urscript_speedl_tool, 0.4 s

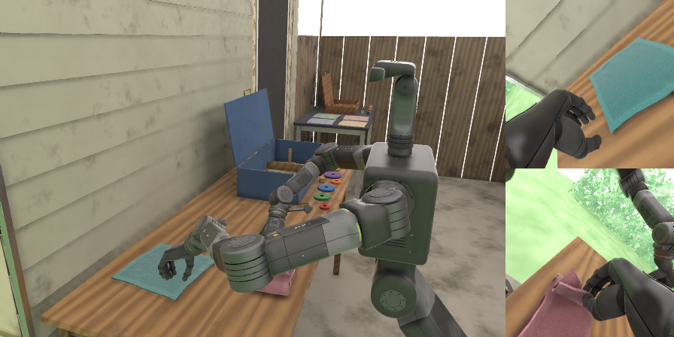R 78 700 1153, -7 96 -27, -25 -28 -93, 0, tips 16 42 122, 21 57 125, 4 58 125, -13 54 122, -28 55 109. L -222 690 1046, -10 99 4, 90 11 -43, 27, tips 15 -26 124, 21 -68 125, 4 -68 125, -13 -68 121, -28 -70 109. Base. Camera 1572, 0 31 95, 100 -1 0

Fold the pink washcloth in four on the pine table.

speedl(in_tool([0.000, -0.084, 0.041, -0.26, 0.00, 0.00]), a=5) # right
rq_move(255) # right
set_thumb([0.000, 0.000, 0.000]) # right
set_index([0.000, 0.000, 0.000]) # right
set_middle([0.002, -0.003, -0.001]) # right
set_ring([0.000, -0.004, 0.000]) # right
set_little([0.000, 0.000, 0.000]) # right
speedl(in_tool([0.000, 0.000, 0.000, 0.00, 0.00, 0.00]), a=5) # left
rq_move(184) # left
set_thumb([0.000, 0.000, 0.000]) # left
set_index([0.000, 0.000, 0.000]) # left
set_middle([0.000, 0.000, 0.000]) # left
set_ring([0.000, 0.000, 0.000]) # left
set_little([0.000, 0.000, 0.000]) # left
set_base([0.000, 0.000, 0.000])
